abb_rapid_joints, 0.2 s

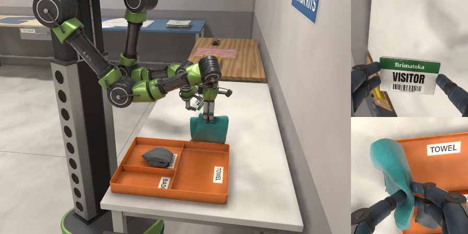R joints -28 31 83 43 -108 106, 540 100 189, 0 0 -100, 47 -88 0, 4, tips 0 -12 143, 12 9 145, -12 8 145. L joints 7 -22 128 -14 -112 64, 312 379 111, 7 77 -64, -28 -59 -75, 80, tips 0 48 145, 12 -50 146, -12 -50 146. Torso joints 666. Base. Camera 1167 -934 762, -55 72 -43, 79 61 0
T_ROB_R: MoveAbsJ [-27.7,31.3,83.0,42.6,-108.5,106.1], vmax, fine, tool0;
T_ROB_R: g_MoveTo 3.7;
T_ROB_R: Set_thumb [0.0,-12.3,143.1];
T_ROB_R: Set_index [11.5,8.9,144.6];
T_ROB_R: Set_middle [-11.5,8.1,144.9];
T_ROB_L: MoveAbsJ [6.8,-21.7,128.3,-13.7,-111.8,63.9], vmax, fine, tool0;
T_ROB_L: g_MoveTo 80.1;
T_ROB_L: Set_thumb [0.0,47.7,145.3];
T_ROB_L: Set_index [11.5,-49.6,146.3];
T_ROB_L: Set_middle [-11.5,-49.5,146.4];
Set_torso [665.8];
Set_base [0.0,0.0,0.0];

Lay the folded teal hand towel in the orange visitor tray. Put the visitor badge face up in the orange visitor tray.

T_ROB_R: MoveAbsJ [-22.7,30.6,79.7,42.2,-108.6,99.5], vmax, fine, tool0;
T_ROB_R: g_MoveTo 0.0;
T_ROB_R: Set_thumb [0.0,1.2,136.3];
T_ROB_R: Set_index [11.5,-1.2,140.3];
T_ROB_R: Set_middle [-11.5,-1.7,140.7];
T_ROB_L: MoveAbsJ [6.7,-21.7,128.3,-13.7,-111.8,64.0], vmax, fine, tool0;
T_ROB_L: g_MoveTo 65.7;
T_ROB_L: Set_thumb [0.0,27.4,143.3];
T_ROB_L: Set_index [11.5,-31.3,145.4];
T_ROB_L: Set_middle [-11.5,-30.3,145.4];
